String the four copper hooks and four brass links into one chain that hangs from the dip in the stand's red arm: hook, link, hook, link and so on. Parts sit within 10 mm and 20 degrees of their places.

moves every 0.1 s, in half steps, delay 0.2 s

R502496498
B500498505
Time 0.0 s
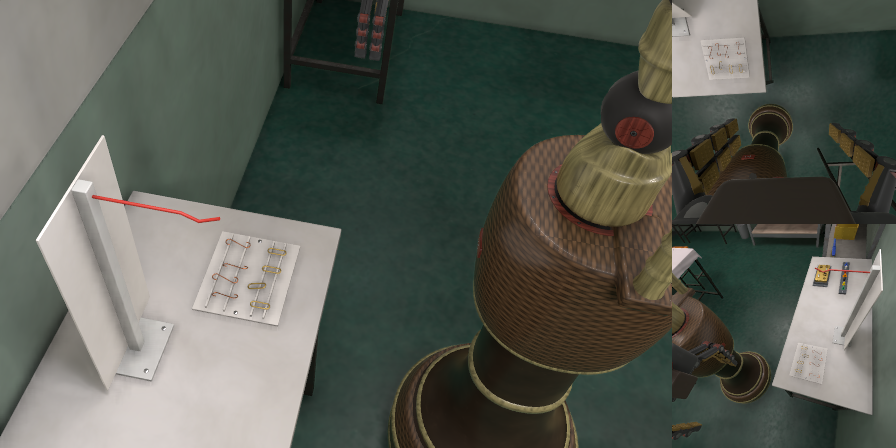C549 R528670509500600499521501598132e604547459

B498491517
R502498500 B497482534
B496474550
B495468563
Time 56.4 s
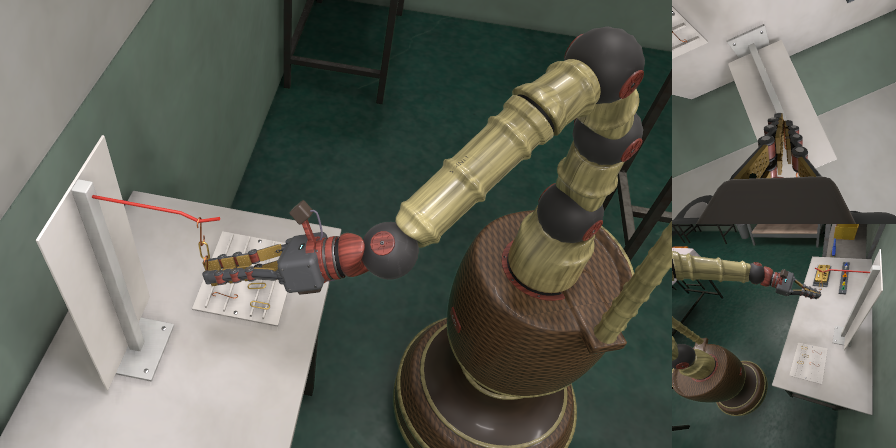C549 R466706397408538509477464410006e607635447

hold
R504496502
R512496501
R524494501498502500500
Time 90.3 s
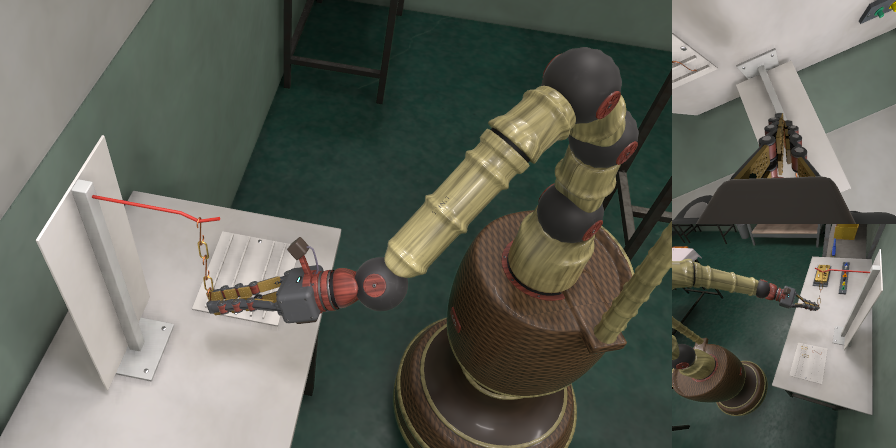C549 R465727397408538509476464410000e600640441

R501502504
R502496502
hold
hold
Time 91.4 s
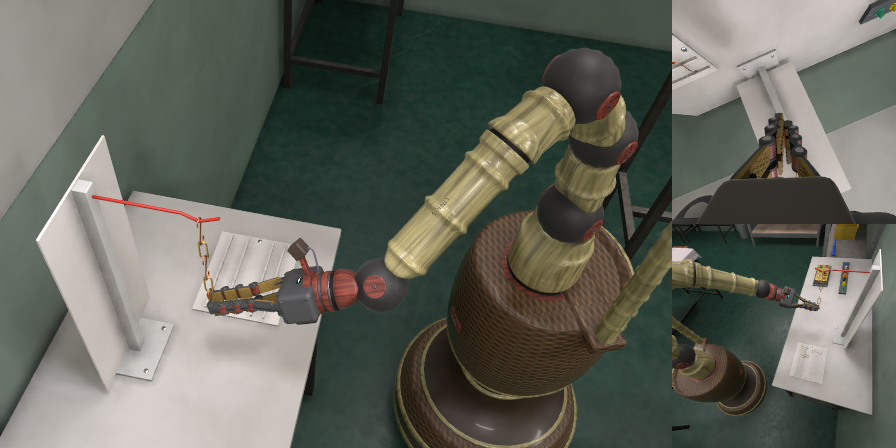C549 R465727397408538509476464410000e599640441

hold
hold
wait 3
R508496501
R518494500
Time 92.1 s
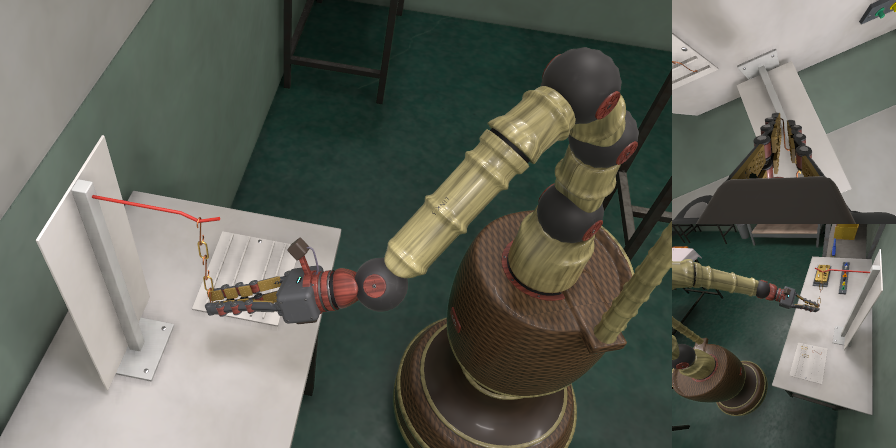C549 R465727397408538509476464410010e599640441

R532492500498502500500
R540492501496504501511
R537496507492510501500
R524504517488518499500
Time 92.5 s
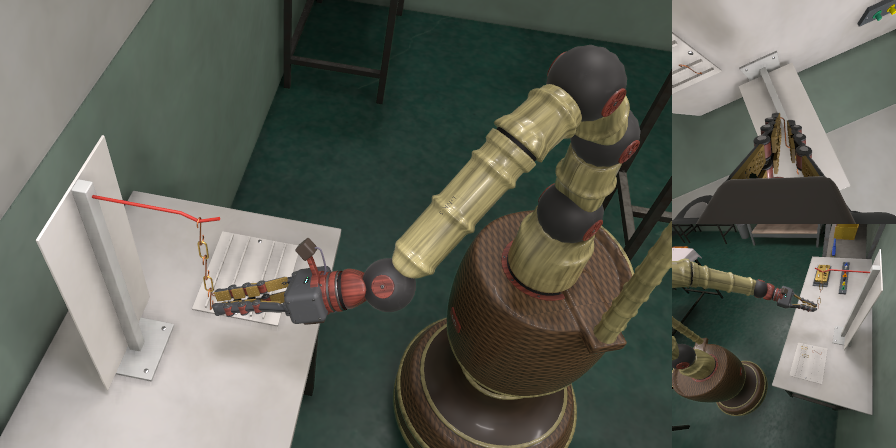C549 R469727397408538509476464410010e602639442

R511510524482526498500
R505514527478530499500
R503516529476532499500
R502514531476534499500
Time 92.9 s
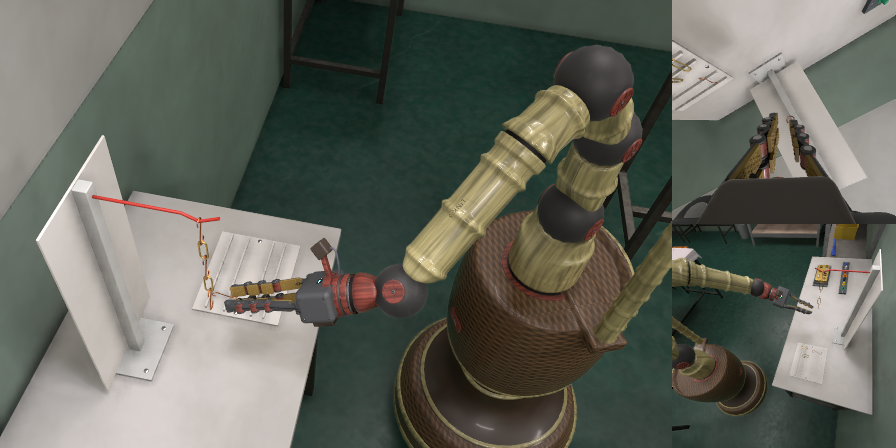C549 R474728400410540516466457416018e603639441

R504514533476534499500
R504516531476534499500
R502516531476534499500
R502514531476534499500
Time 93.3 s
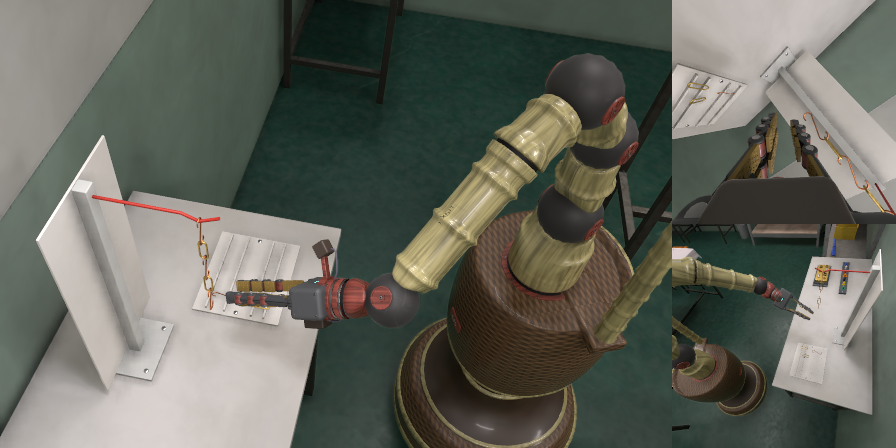C549 R474732406416545531447443437021e600641439

R502516531476532499500
R502514531476532501500
R504516531476534499500
R504516531476534499500
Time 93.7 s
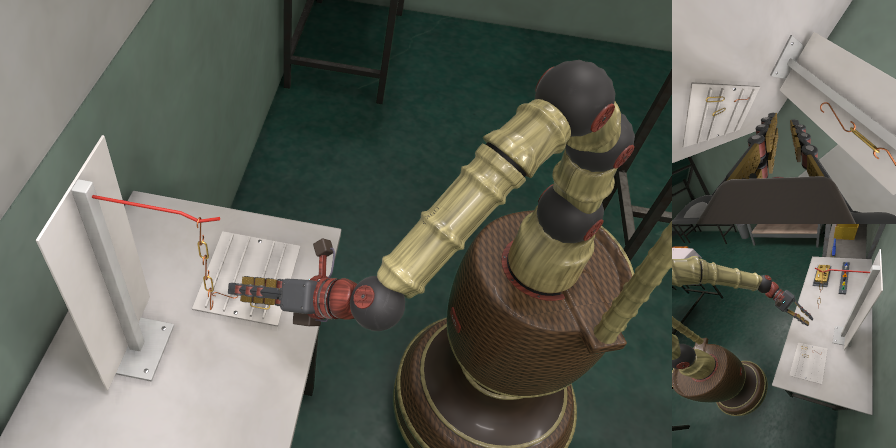C549 R474736411425551541435435461021e597642437

R503516529476532499500
R502516531476532499500
R505514529476532499500
R504514531476534499500
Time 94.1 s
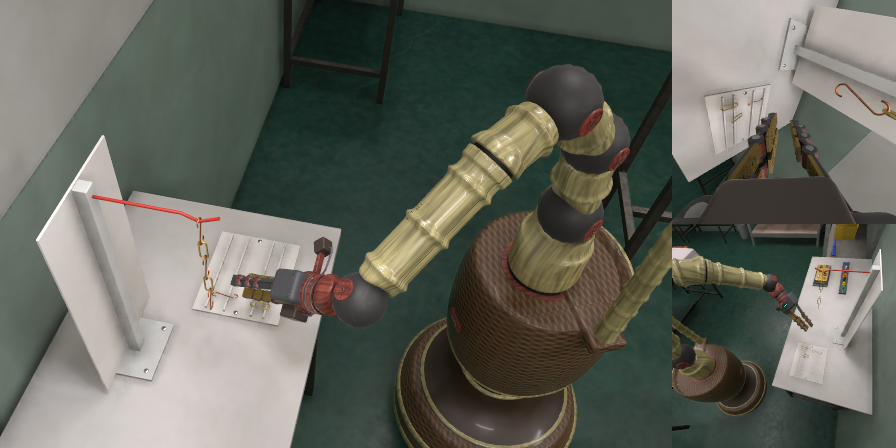C549 R475740417435559548428431489021e593644436

R504516531476534499500
R503518529476534499500
R503516529476532499500
R505514529476532499500
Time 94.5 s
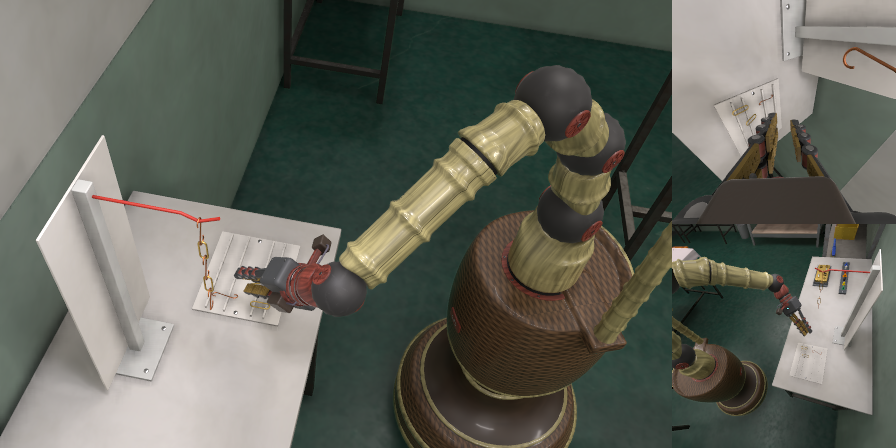C549 R475744422448568552429432517021e589645437

R504514531476532499500
R505516529476534499500
R503516529476534499500
R503516527476532499500
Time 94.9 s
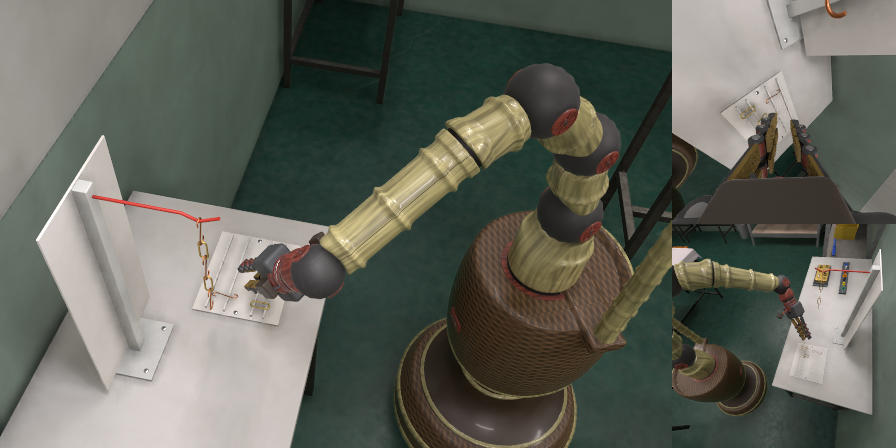C549 R476748428460577550435438544021e586646439

R505516529476532499500
R505516529476532499500
R503514529476534499500
R503516529476534499500
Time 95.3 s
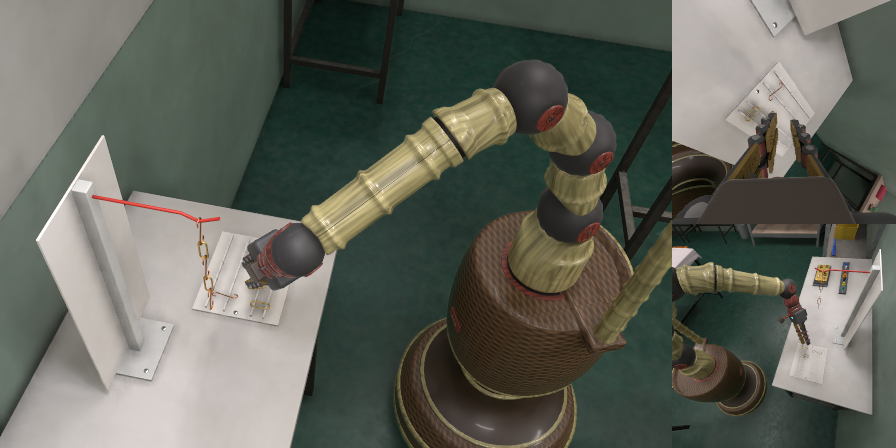C549 R476752433472585545448447567021e583647442

R505516529476532499500
R505516529476532499500
R503514527476532499500
R503518523476534499500
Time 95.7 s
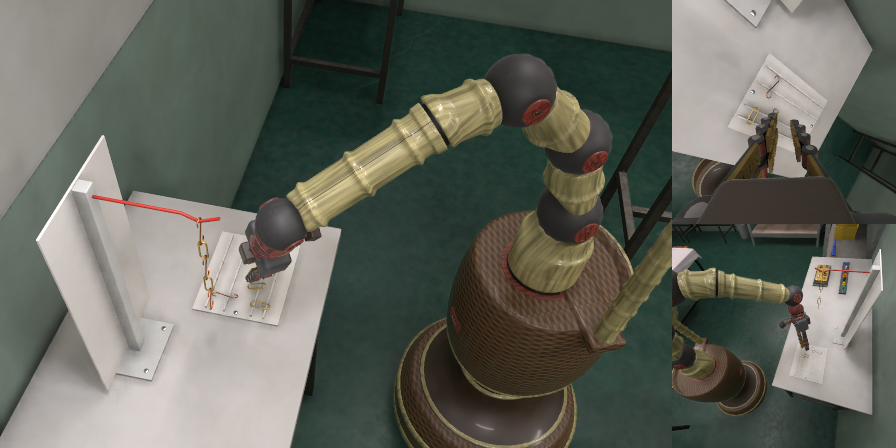C549 R477756438481592535466460585021e580647446

R502520518476532501500
R503524512476532501500
R503524508476532499500
R503528504476534499500
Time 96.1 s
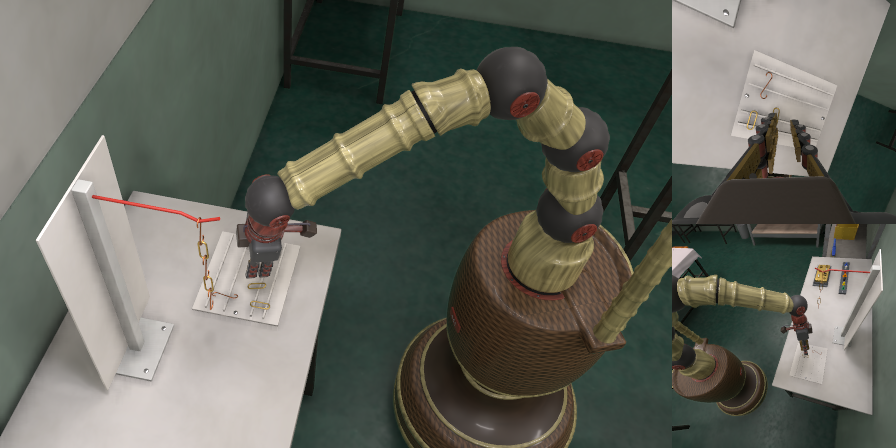C549 R477760442488597523487476596021e577648451

R502528502476532499500
R502528500478530499500
R502520502482524500500
R502514500486518500500
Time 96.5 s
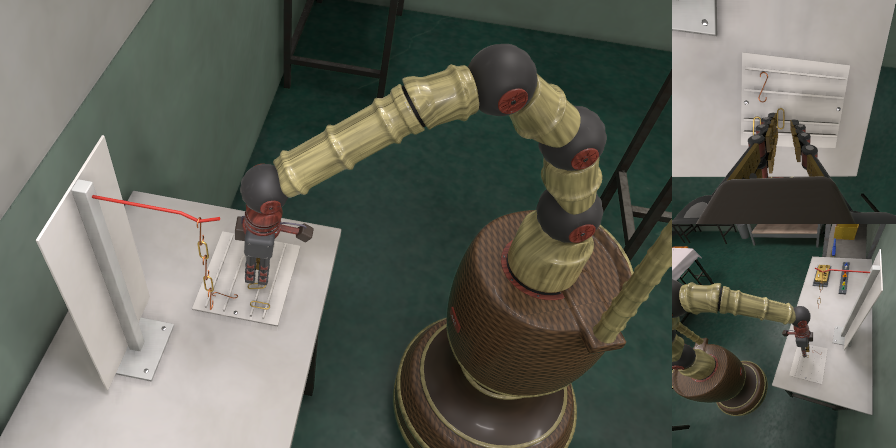C549 R477766442493599509510492599021e575649454

R502504502
hold
hold
hold
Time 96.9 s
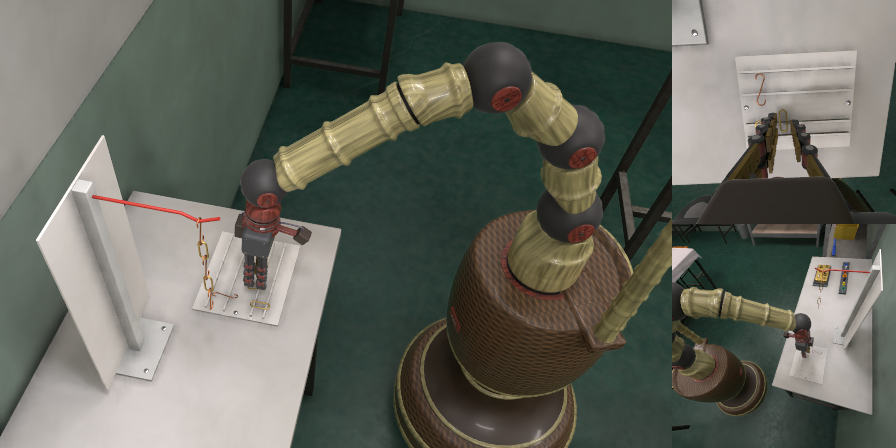C549 R477769442493600502520500598021e574650457

R502502500
R504506500
R504512500
R504516500498500500500
R504520500
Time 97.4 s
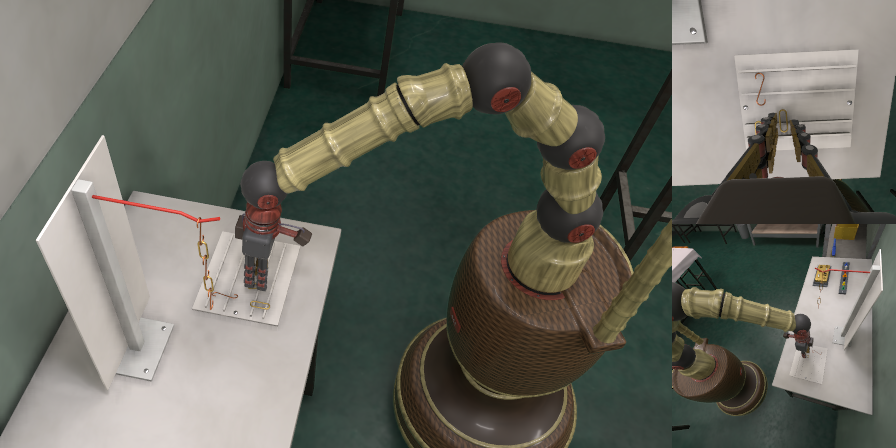C549 R477770442493600502520500598021e573650457

R502518502
R502512500
R502506500
R502504500500500500490
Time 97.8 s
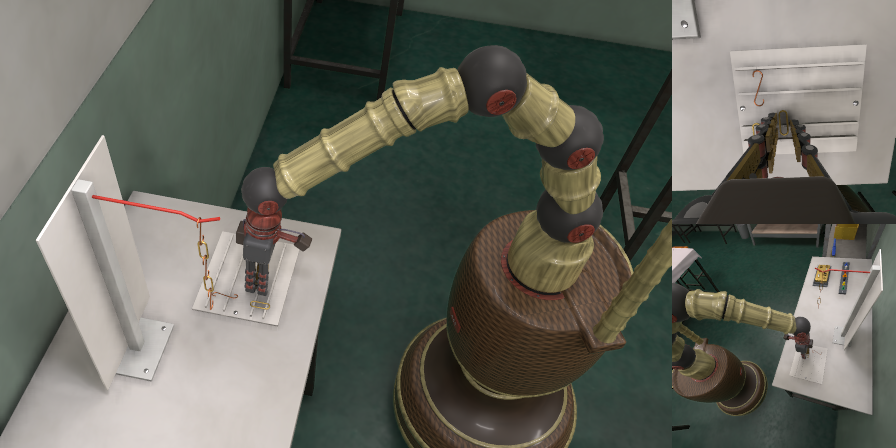C549 R477774442493600501520500598021e572651456

R502504500500500500490
hold
hold
hold
R504504502500500500491
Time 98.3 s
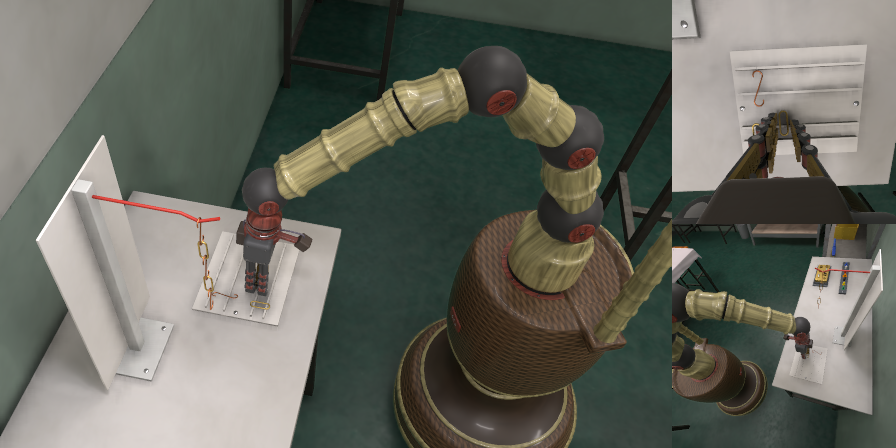C549 R477774442493600501520500598021e572652456

hold
hold
R504504502500500498494
hold
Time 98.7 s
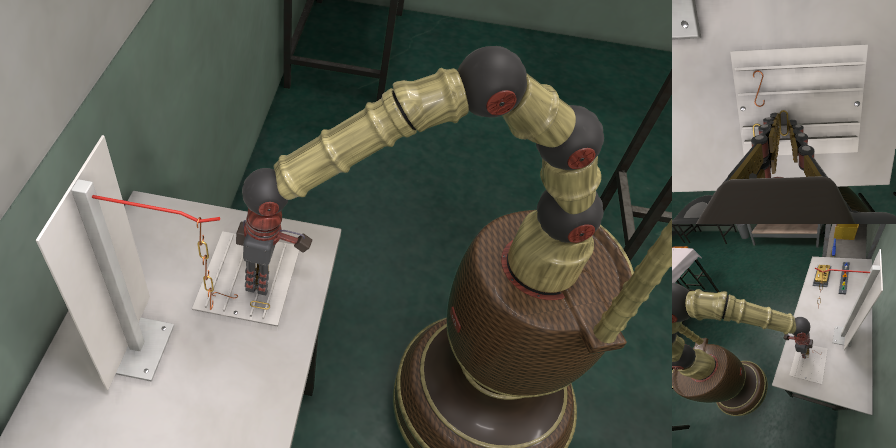C549 R477774442493600501520500598014e572652456

R504502502
R504494502
R504482502
R502466500498502500500
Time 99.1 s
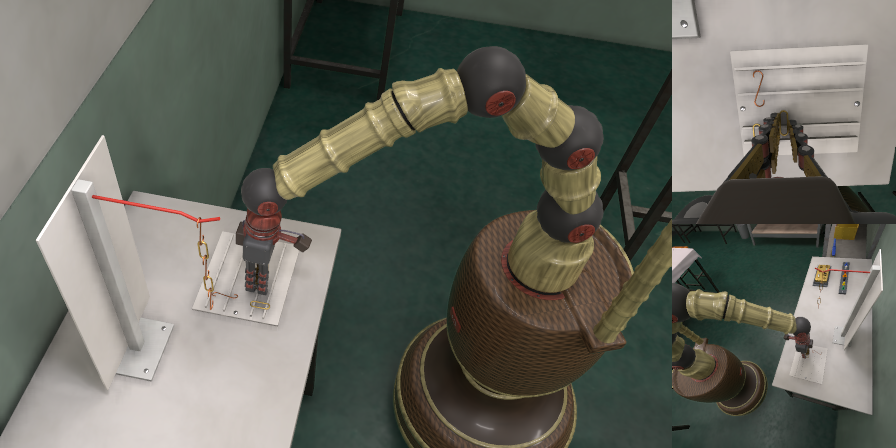C549 R477774442493600501520500598014e571652456

R500454496494506497500
R497452492489512493500
R494458487485518490500
R490464483481524488500
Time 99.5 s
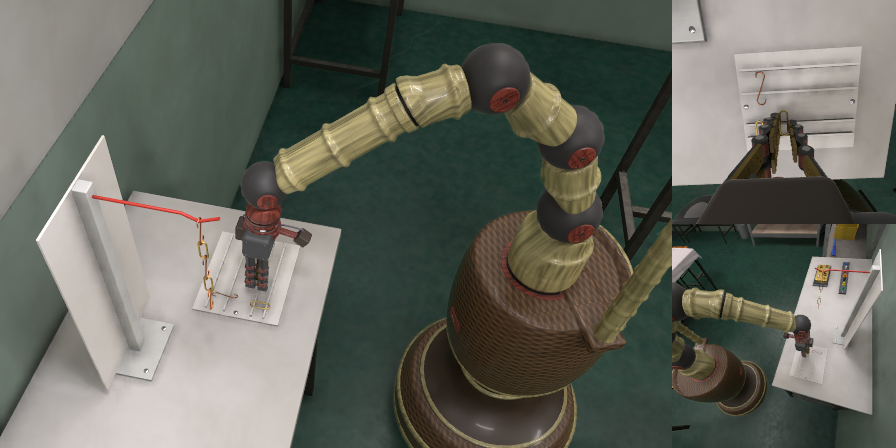C549 R477769442494600500522502598014e573650457

R492470481478528485500
R493470479476530483500
R493468477474530485500
R493468477474528485500
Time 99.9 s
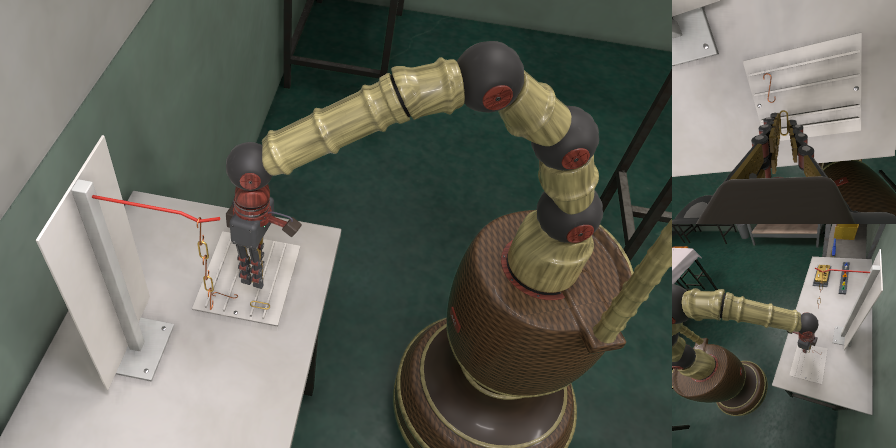C549 R476762438502599488537510592014e570651459

R491466479474528485500
R491468479476530483500
R491468479476530483500
R491468477476530485500
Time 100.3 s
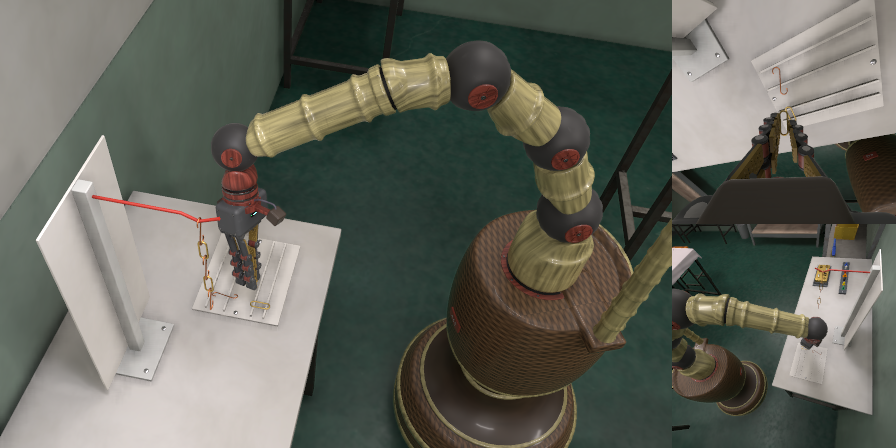C549 R474756433508595470556520580014e567653462

R491468477474530485500
R491468477474530485500
R491468477474528485500
R491468477476528485500
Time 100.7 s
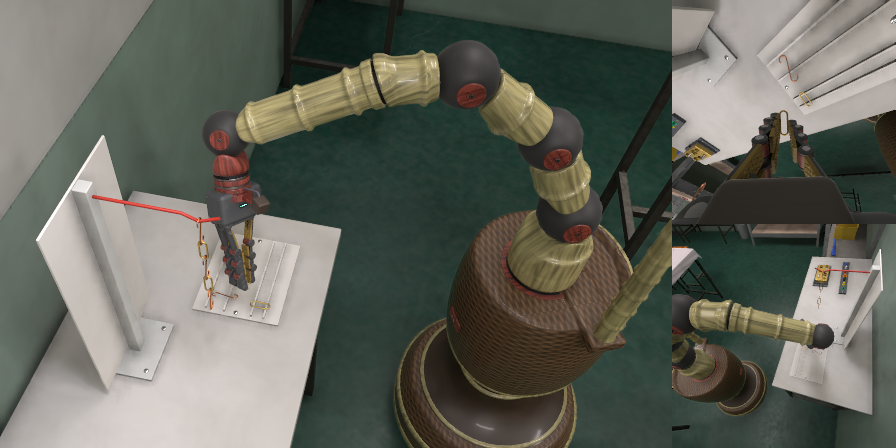C549 R471750428510587453574525562014e564655465

R491468479476530485500
R493468477476530483500
R491466477476530483500
R491466477476528485500
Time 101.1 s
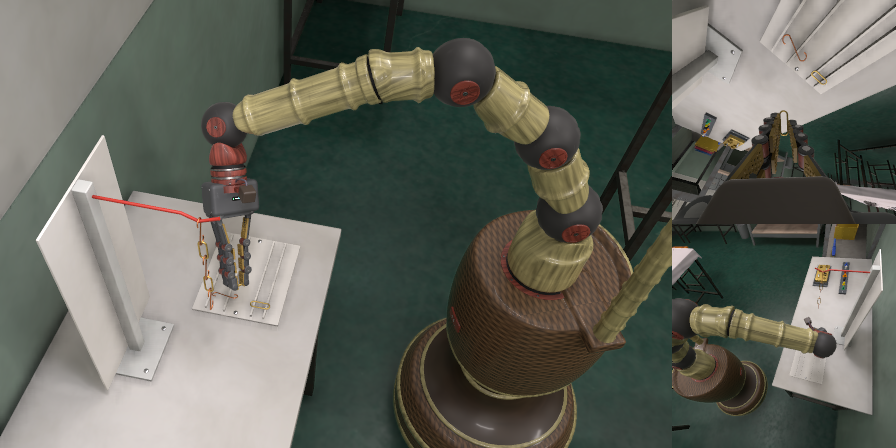C549 R469745424508577437587525542014e563656467

R491468477474528485500
R493470475474530485500
R491470473476530485500
R493470471476530485500
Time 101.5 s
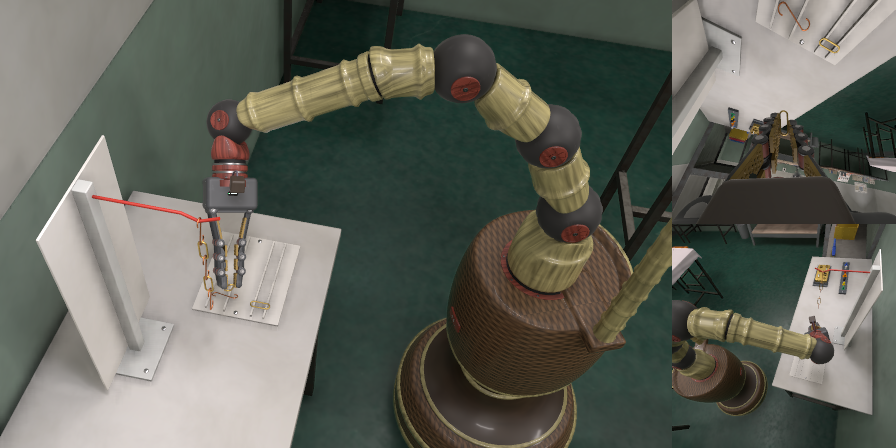C549 R466738419502564423596520519014e564655469

R493472471476528485500
R495476471476528485500
R495478473478526485500
R499482478483520490500
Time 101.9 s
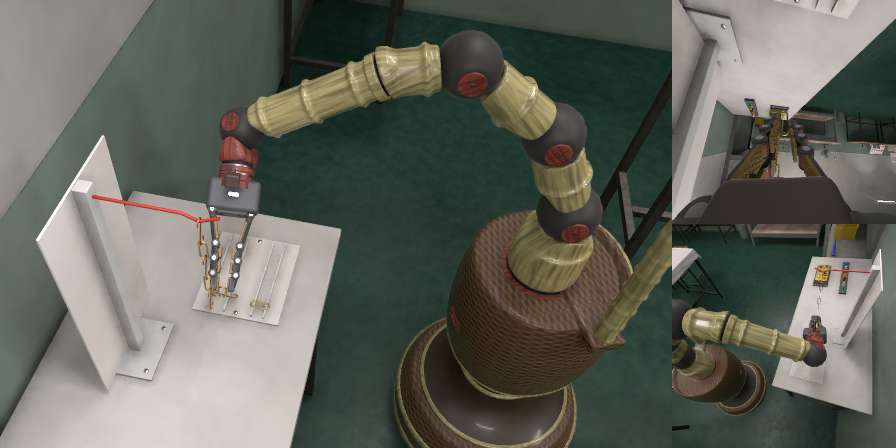C549 R464733413492551414599510496014e566654469

R500488486489514493500
hold
R500494500
hold
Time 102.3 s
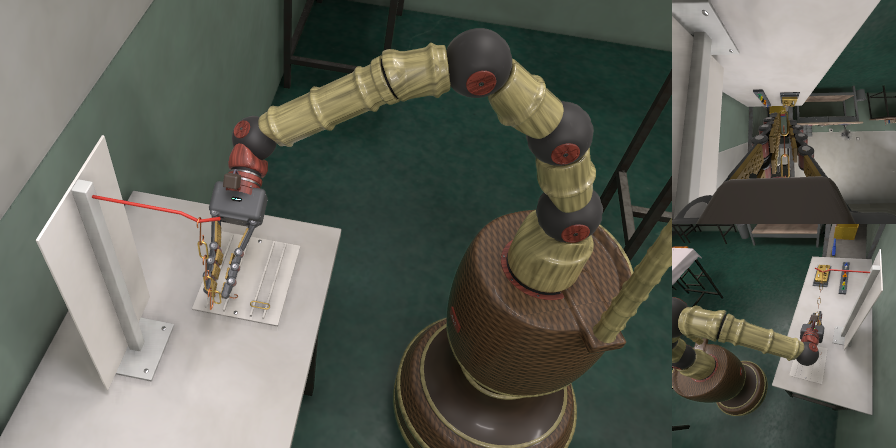C549 R463730408482541410598500481014e569652469

hold
hold
R502498498
R503496494
R501496492
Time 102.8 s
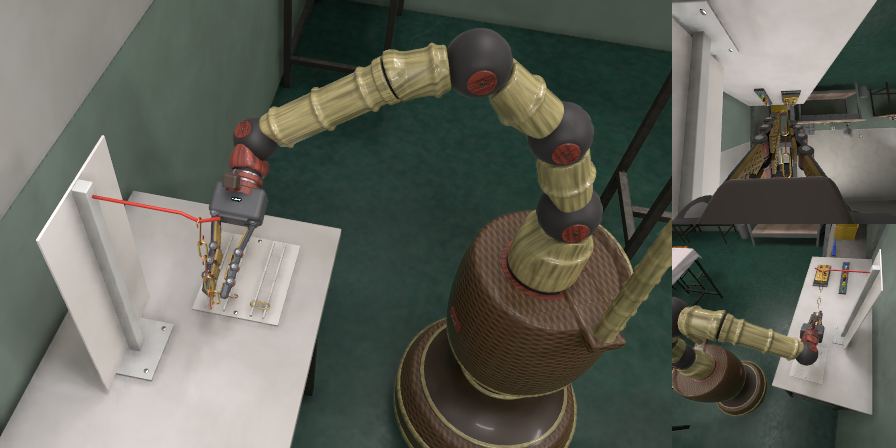C549 R463730408482540410598500480014e569652469

R499494490
R499496490
R499496488
R501498490
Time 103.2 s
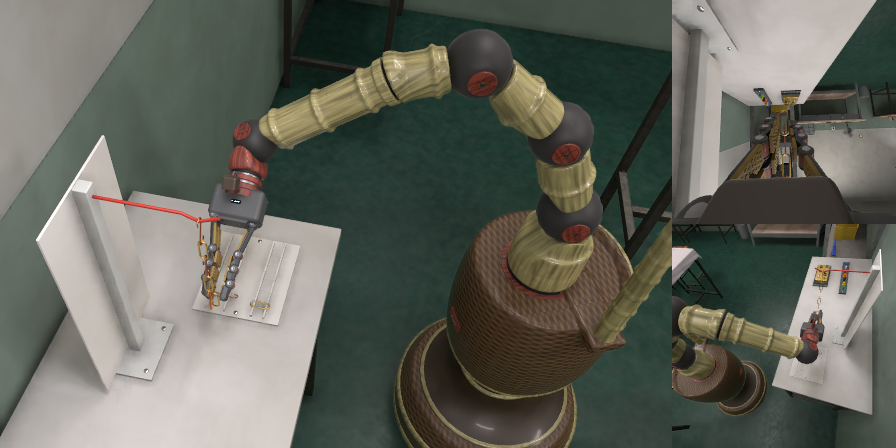C549 R463730407482540410598500480014e569652468

R501498490
R501500490
R499502490
R501504492
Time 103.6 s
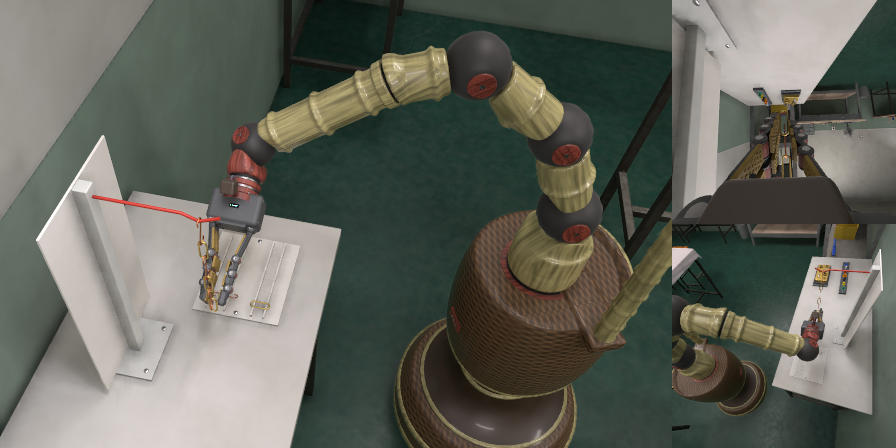C549 R462730404482540410598500480014e568652467

R501506494
R502508498
R502508500
R502506502
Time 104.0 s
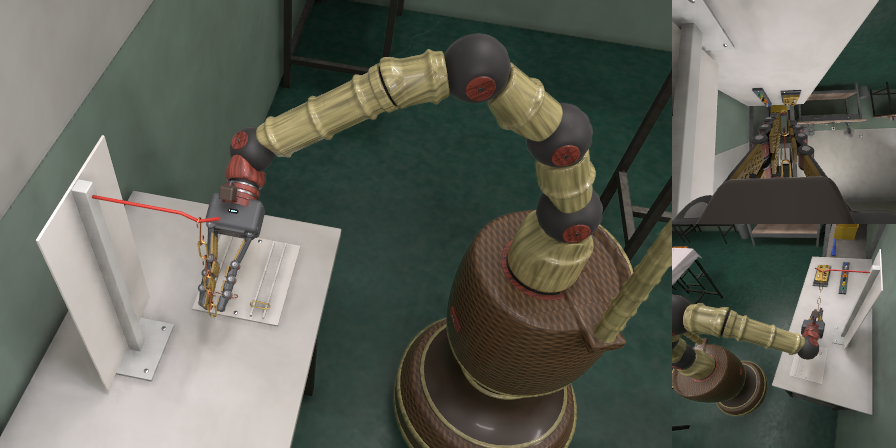C549 R462731403482540410598500480014e568653466

R502502502
R502502502
hold
R502502500
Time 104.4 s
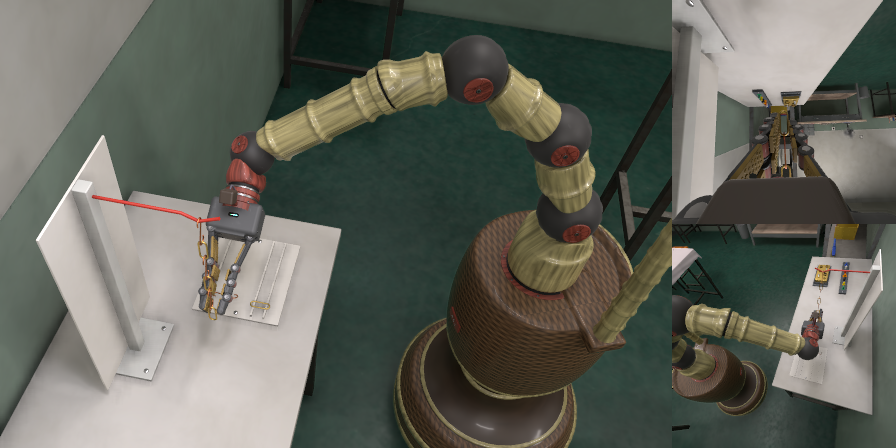C549 R462733402482540410598500480014e567654466

R502502500
R502496500
hold
hold
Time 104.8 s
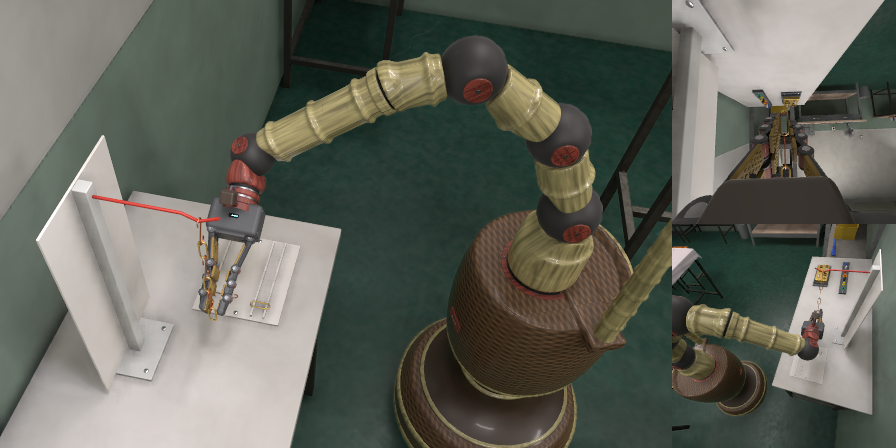C549 R462734402482540410598500480014e567654466

hold
hold
hold
R502496502500500500510
R502496500500500500508
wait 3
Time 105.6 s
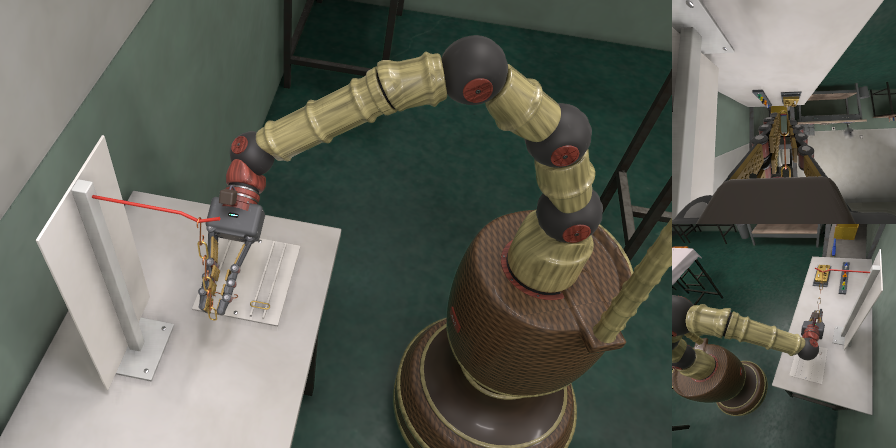C549 R462733402482540410598499480014e567654466

hold
R502496502
hold
hold
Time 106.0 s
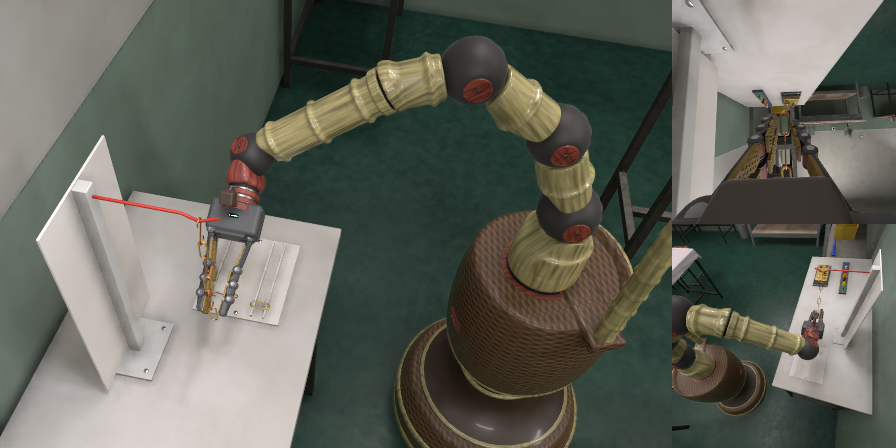C549 R462734402482540410598499480022e567654466

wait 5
R503496504
R504496513
R507494523
R508494535502498502500
R509494541505494505487
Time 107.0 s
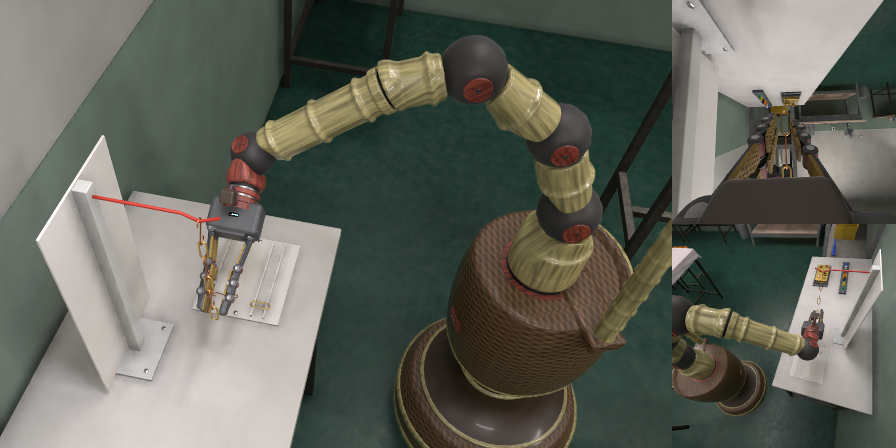C549 R462733403482540410598500480022e567654466

R507502541511488507500
R504512535519482508500
R503522529525478511500
R501526526527476513500
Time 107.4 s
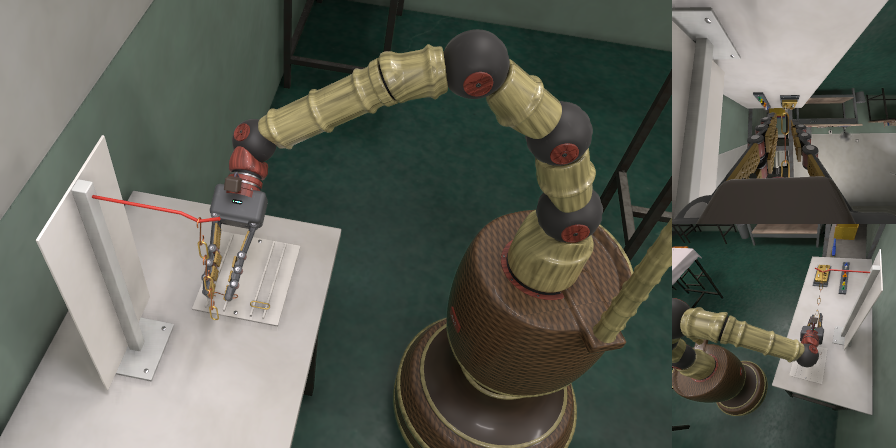C549 R464733411484543411599503484022e568653469

R501526524529474514500
R499524524529472514500
R499524524528472516500
R501526524528474516500
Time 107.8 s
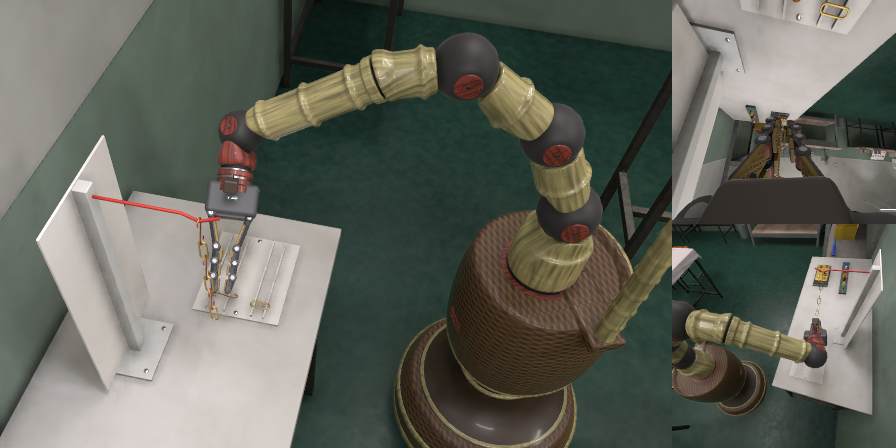C549 R464738416493555417599512499008e564655470

R501524524528474516500
R501524524529474514500
R499526526529474514500
R499526526529474514500
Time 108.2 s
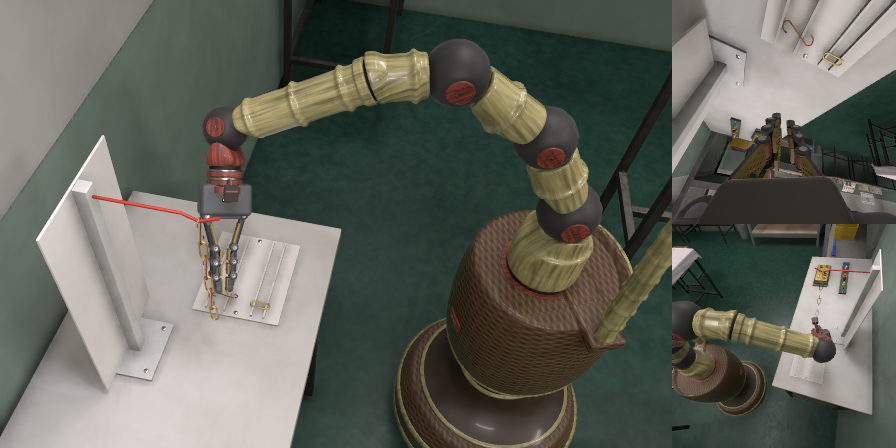C549 R463744421502572431595520523008e561657468

R499524524528474516500
R501524524530474516500
R501524526531474514500
R499524526529472514500
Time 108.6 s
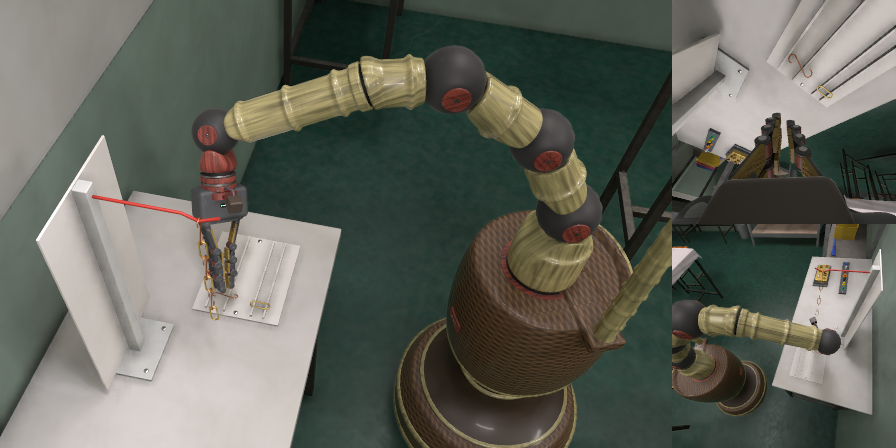C549 R463750426505585447587522545008e560658465

R499526524529472514500
R499526522528474516500
R502526518528474516500
R500526516528474516500
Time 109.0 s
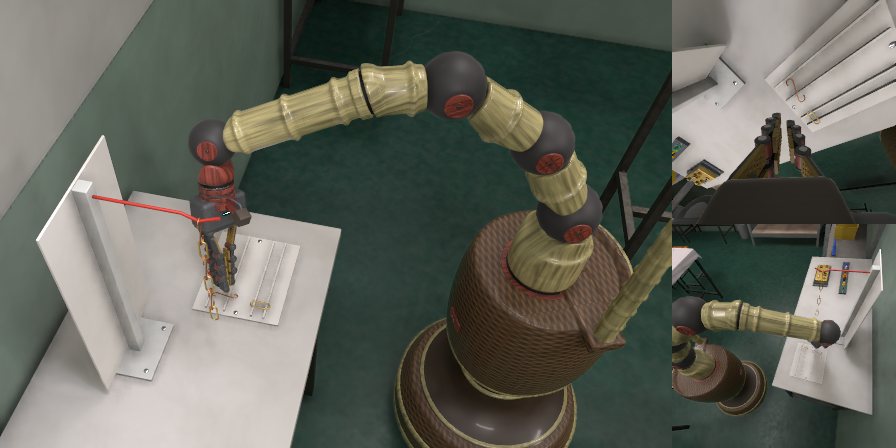C549 R462756431505594466574519564008e559659462

R501530510529474514500
R501530506529474514500
R502530502529474514500
R500526502527476513500
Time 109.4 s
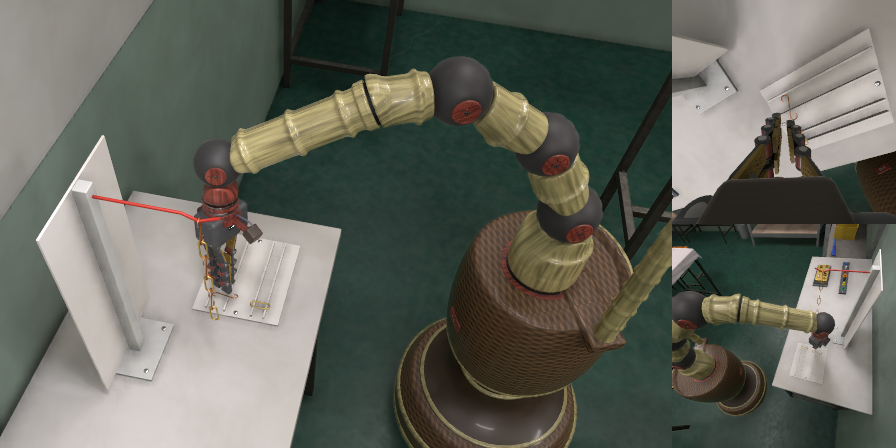C549 R462763434500599485559512580008e561658457

R502520502519482510500
R502512502511488507500
hold
hold
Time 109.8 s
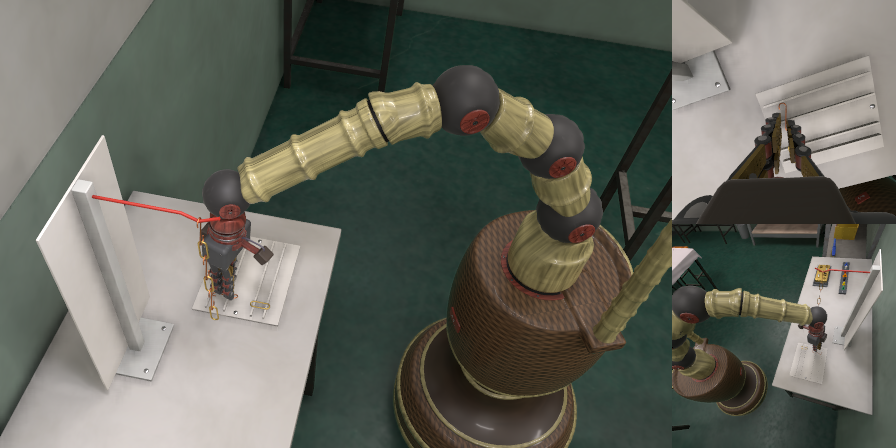C549 R462769434492600502545501589008e563658452

hold
R502498502
R502500502
R501504504502500500500
R503512504
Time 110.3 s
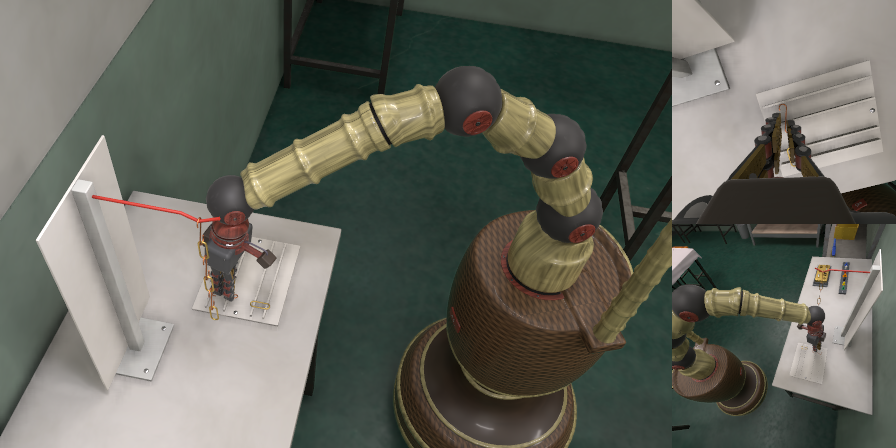C549 R462770434491599504542500591008e563658452

R503516504
R504518502
R502516502
R502512502
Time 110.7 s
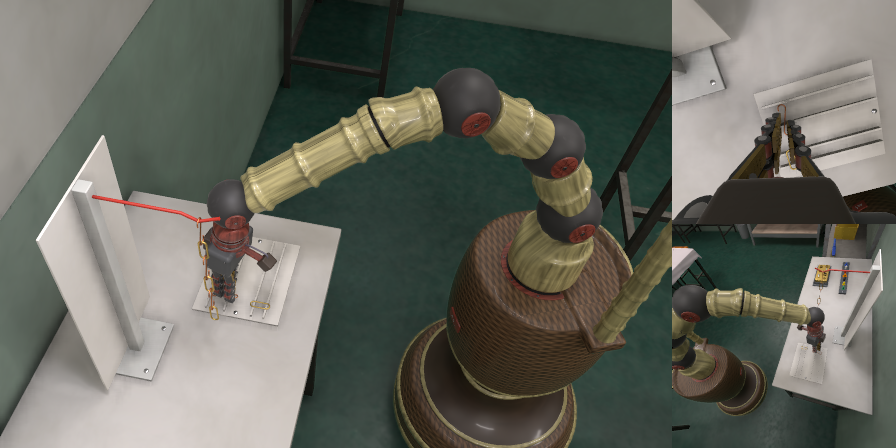C549 R462772435491599505542499591008e562659451

R502506502
R502504502500498500492
hold
R502504502500500500500
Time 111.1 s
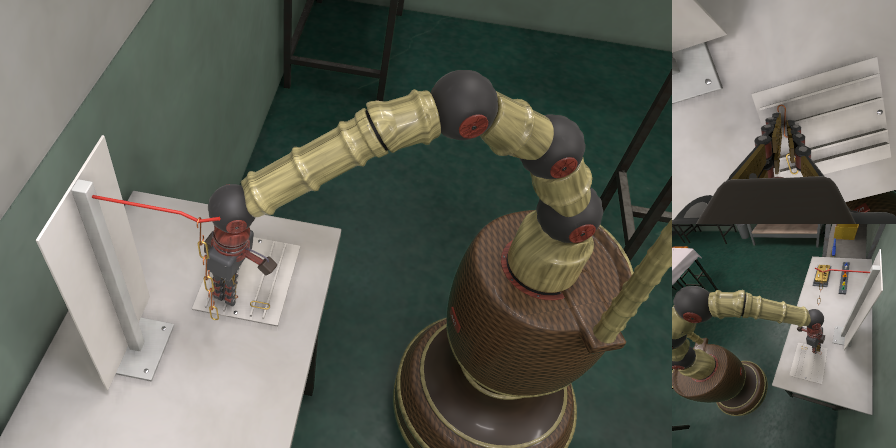C549 R462775435490599505542500591008e562659451

hold
hold
hold
hold
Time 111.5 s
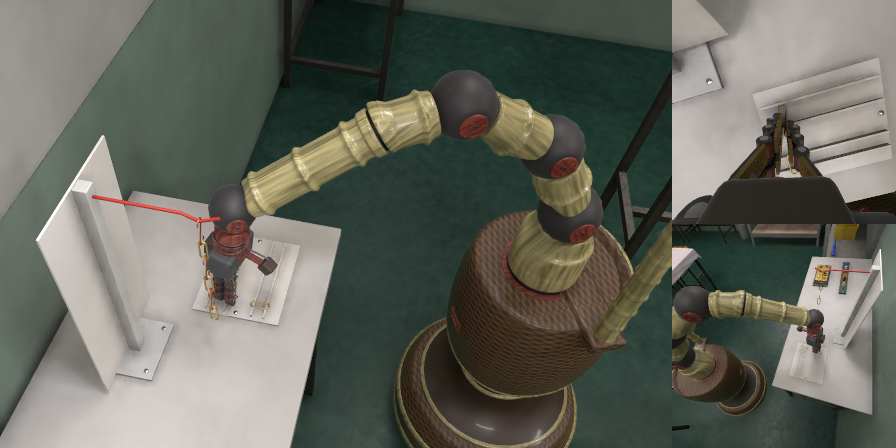C549 R462775435490599505542500591003e562660451

hold
hold
hold
R501500504
